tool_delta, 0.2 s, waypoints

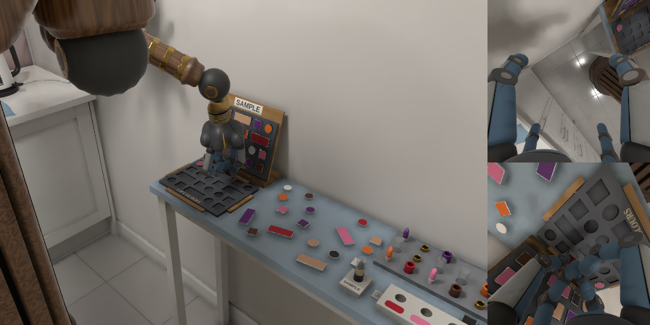R -40 655 1051, 12 98 15, -79 1 62, 7, tips 0 -10 179, 34 0 132, 0 17 178, 17 0 149. L -385 381 1322, 0 100 0, 89 0 -46, 195, tips 0 110 179, 110 0 179, 0 -110 179, -110 0 179. Base. Camera 709, 0 52 86, 100 0 0

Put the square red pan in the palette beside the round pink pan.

R489575505500500500493t500506497i500500500m500492496r500500500 L500500500500500500500 B500500500
